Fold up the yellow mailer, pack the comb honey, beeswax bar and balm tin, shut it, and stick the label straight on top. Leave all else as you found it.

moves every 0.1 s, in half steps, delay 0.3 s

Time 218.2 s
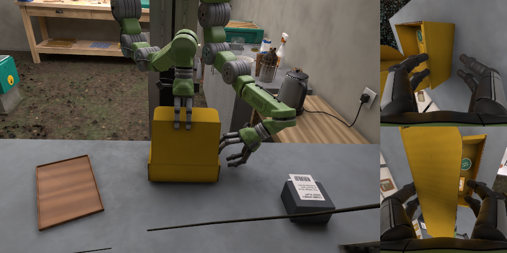C533 R502619445502596473495527596091t518446646i518553646m482553646r482446646e464592520 L543654446426567495567574502060t518538647i518462646m482463646r482538647e555598516

R498524540522500501500t500503501 Li500525496
R498526536520500501500r500503501e493478508 Le490514507
R498524528516500501500r500504500
R499518520512500501500
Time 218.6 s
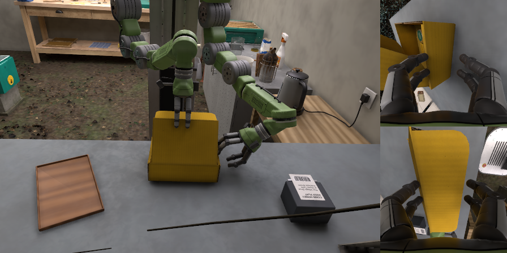C533 R501623456501599487495513599091t519446646i518553646m482553646r482445646e463590523 L544654445426567495567574502060t518538647i518462646m482462646r482538647e556598516

R499512510508500502500 Li500525497m500518498
R500504502
hold
hold
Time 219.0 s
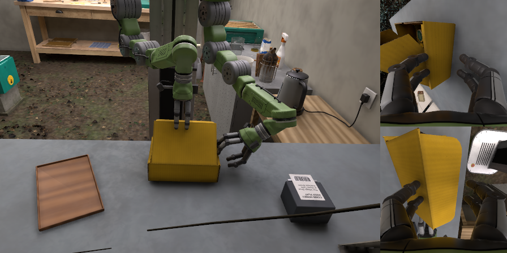C533 R501627462500600498495502600090t519447647i518553646m482553646r482447647e461587525 L544654445426567495567574502060t518538647i518462646m482462646r482538647e556599516

R502504494500502500500t500500499i500494500m500494500r500501500
R503508490498504500500i500488500m500488500
R503510488494502498500t500499500i500488500m500487500
R501512486490500499500i500488500m500488500
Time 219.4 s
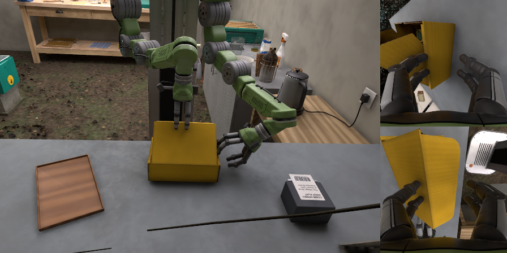C533 R501627463500600500495500600089t519447647i518553646m482553646r482447647e461587525 L544654445426567495567574502061t518538647i518462647m482462647r482538647e556599516

R499512488488500501500t500505501i500495500m500495500r500508501 Li500526496
R499510490486500501500t500508500i500495499m500495499r500511500
R500510492484500499500t500510500i500494499m500494499r500513500 Lm500518497
R500512492480500499500t500508499i500493499m500493499r500511499
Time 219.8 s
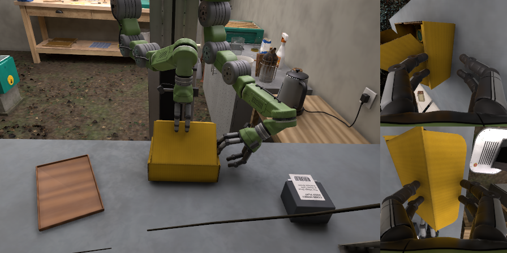C533 R502629460500600494496506600076t519447647i518539647m482538646r482448646e462590525 L544654445426567495567574502061t518538647i518462647m482462647r482538647e556599516

R500512492476500499500t500507500i500493500m500493500r500510500
R500512494474500500500t500507499i500492499m500492499r500510499 Lm500517498
R500510494470500498500t500507499i500492499m500492499r500509499
R500510496468500498500t500507499i500492499m500492499r500509499
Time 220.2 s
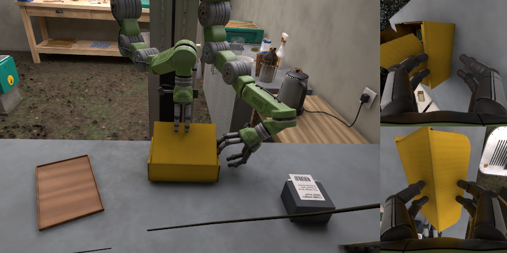C533 R502631458501598481496519598059t519458646i518533646m482533646r482459646e461596529 L544654445426567495567574502061t518538647i518462646m482462646r482538647e556599516

R500508498470500500500t500506500i500492500m500493500r500509500
R500506500472500500500m500494499r500508499
R500506500474500500500i500495499
R500506500474500500500
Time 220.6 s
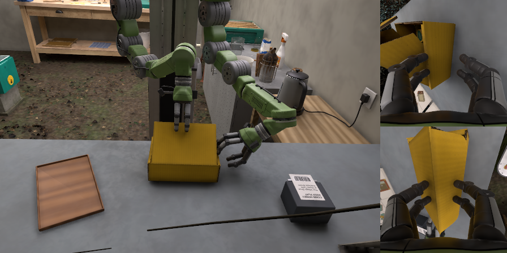C533 R502633457502592460497540592045t519465646i518526645m482526645r482465646e458606536 L544654445426567495567574502061t518538647i518462646m482462646r482538647e556599516

R502508494480500499500t500502500i500496499m500498500
R501510488490500499500
R501512484t499500500i500498500r500503500
R501514482t500498500i500501500m500501501r500499501
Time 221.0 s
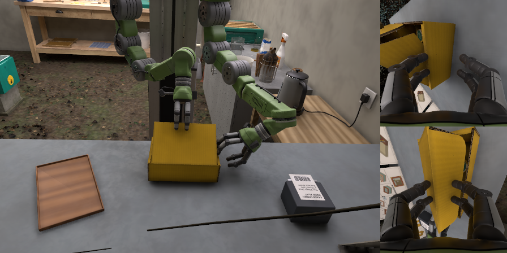C533 R502633457502583444497556583039t519468646i518523645m482523644r482468646e455613544 L544654446426567495567574502061t518538647i518462646m482462646r482538647e556599516

R501516484t500497500i500502501m500503501r500497501 Lm500516498
R499516490498500500500t500499501i500512502m500512502r500496501
R500512492i500513502m500513502r500497501
Ri500511501m500512501
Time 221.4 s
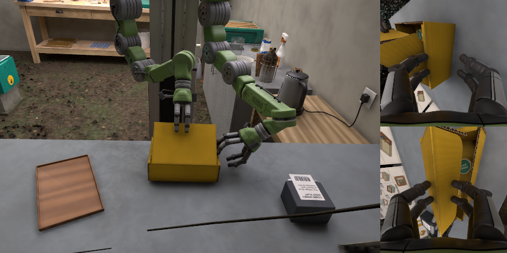C533 R502635455502581442497558581040t518468646i518523645m482523645r482470646e455614545 L544654446426567495567574502060t518538647i518462646m482462646r482538647e556599516

Ri500507500
R500502498i500503500r500501500 L500502498500500500500
Ri500501500m500501500
Rt500501499i500498500m500498500 Li500522496
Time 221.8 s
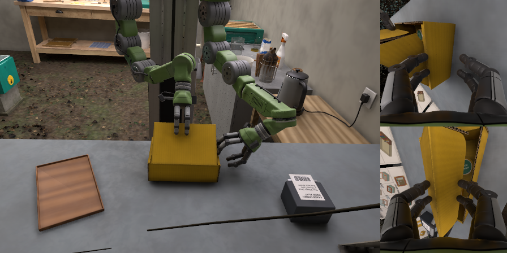C533 R502636454502581441497559580053t518467647i518536647m482536647r482466647e454615545 L544654446426567495567574502060t518538647i518462646m482462646r482538647e556599516

Ri500497500m500496500 Li500518496m500509498
Ri500495500m500495500 Li500517496m500508499
Ri500495500m500495500r500502500 Li500515497m500506499
Rt500502500i500494500m500494500 Li500514497m500505499
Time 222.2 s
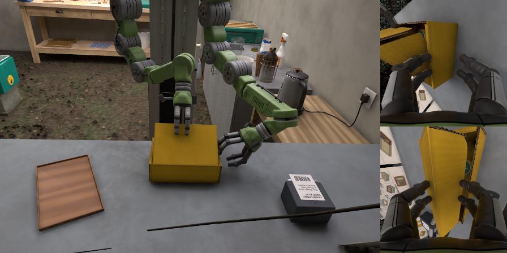C533 R502636454502581441497559581057t518466647i518539647m482539647r482466647e454615545 L544653445425566495566575502054t518538647i518468647m482468646r482538647e556598515

Rt500503500m500494500 Li500513497m500504499
R498502500i500494499m500494499r500503499 Li500512497m500503499
Rm500494499 Li500512498m500503500
Rt501503500i500495499m500494499 Li500511498m500502500
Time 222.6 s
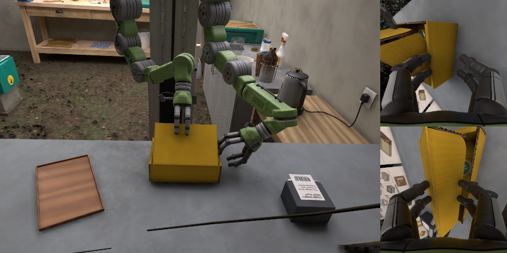C533 R502636454502581441497559581054t518466646i518536647m482536647r482465647e454615545 L544653445425566494566575502055t518538647i518467647m482467646r482538647e556598515

Ri500495499r500503499 Li500511498m500502500
Rt500504500r500504500 Li500510498m500501500
Li500510498m500501500
R500506498 Li500509498m500500501
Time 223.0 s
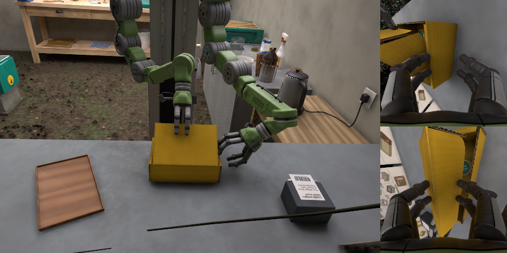C533 R502636454502581441497559581051t519466647i518533646m482534647r482466646e454615545 L544653445425566495566575502056t518538647i518466646m482466646r482538647e556598515

R504514498i500497500 Li500509499m500500501
R504520502502500500500t500503499 Li500508499m500500501
R502524506506498500500 Lm500499500
R502522506516498501500i500497500 L498504502i500507499
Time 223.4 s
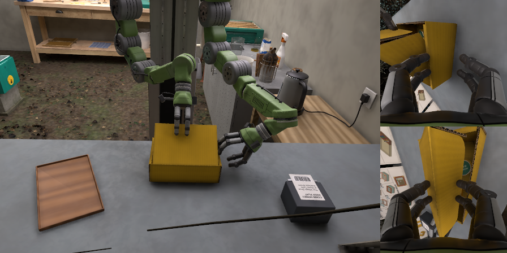C533 R502637454502581441497559580049t518467647i518533646m482533647r482467647e454615545 L544654445425566495566575502057t518538647i518465646m482465646r482538647e556598516

R500516502528500500500m500496500 L498500502i500507500m500499500
R500508498536500500500t500501500 L502492502m500499500
R500506498538500502500 L508482503i500505500
R500506500538500502500t500499500i500498500 L516472503502500496500i500502500m500499500
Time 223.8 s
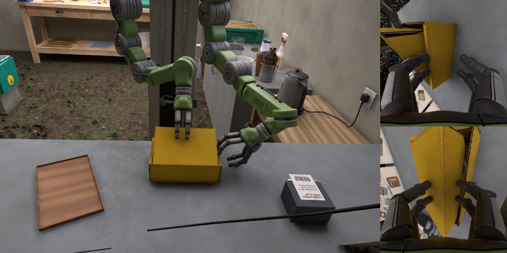C533 R502641455502585447496553585047t519469646i518532646m482532646r482468647e455615544 L544654445425566495566575502058t518538647i518465646m482464647r482538647e556598516

R500506502538500502500m500497499r500501499 L522464505502502496500i500495500m500499500
R498510504538500502500t500499500 L526460504502502496500i500493500
R498514504536500502500t500499501i500502500r500501500 L528460506504502494500
R498514504530500500500m500501500 L522468505i500496500
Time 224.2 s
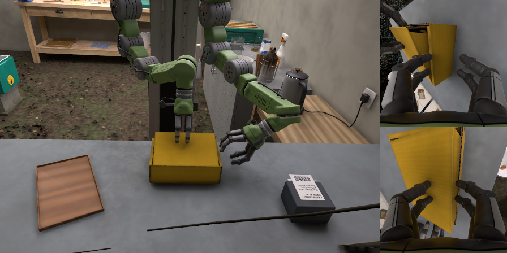C533 R503643455501596472496528596046t519469646i518531647m482531647r482468646e459607534 L547650445427568495568573503053t518538647i518469646m482463647r482538647e556596516

R498512504524500501500m500503500 L514478503
R496508504516500499500m500503501 L506488504
L500494504500500498500
hold
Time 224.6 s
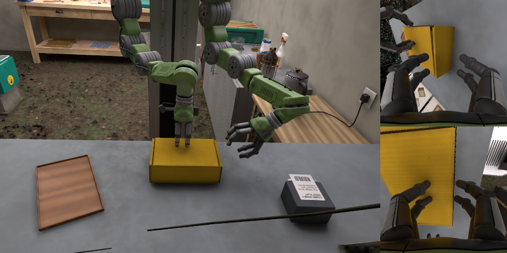C533 R503646456500600495496505600049t519467647i518532647m482530646r482467646e462598524 L553643445429570497570571504059t518538647i518463646m482462646r482538647e559590515

Rr500499500
Rt500500499
hold
hold
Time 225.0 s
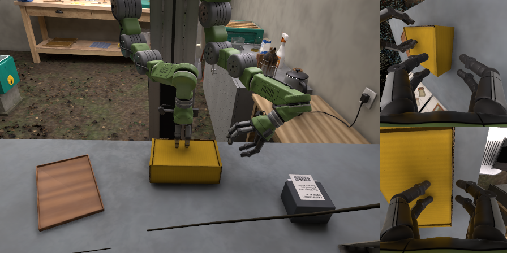C533 R503647456500600500496500600049t518467647i518532647m482533647r482468646e462595522 L553642446429571497571571504060t518538647i518462646m482462646r482538647e559589515

hold
R498498502r500498501 L504498502500496502500t500496500i500504500m500504500r500496500
R498494502 L512498501498488502500t500490500m500505500r500495500
R498490502 L524496499494478504500t500495500i500505500m500505500r500495500
R498484502 L532496498492472506500t500495500i500504500m500505500r500495500
R498478502 L536494496491468509500t500497500i500505500m500505500r500495500
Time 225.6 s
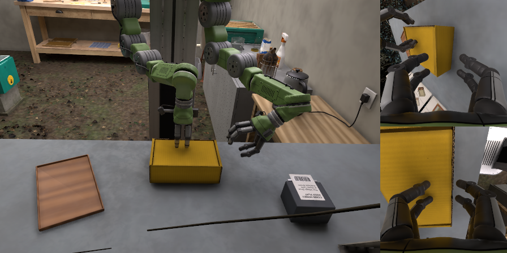C533 R503647456500600500496500600049t518467646i518532647m482533647r482468646e462595522 L554642445429570497570571504059t518538647i518463646m482463647r482537647e560589515

R498474502r500501500 L538496496491464509500m500504500r500495500
R496472500 L540496496490464507500t500497499i500504499m500504499r500496499
R492472496 L540496496490464507500t500491498i500512498m500512497r500488497
R488476493 L538496494491464509500t500498500i500501500m500502500r500498500
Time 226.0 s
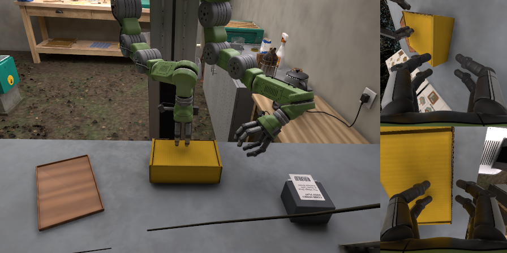C533 R503644456500600500496500600049t518467646i518532647m482533647r482466647e462594521 L560641444428567480565575514045t518530647i518468646m482469647r482531647e561593520

R481478487498500500500 L536496494491464509500t500502501i500498501m500498501r500503501
R475482480 L538496494491464509500t500505501
R468488474498498500500 L538496496491464509500i500498501
R462492468498498500500 L538496496490464507500r500501500
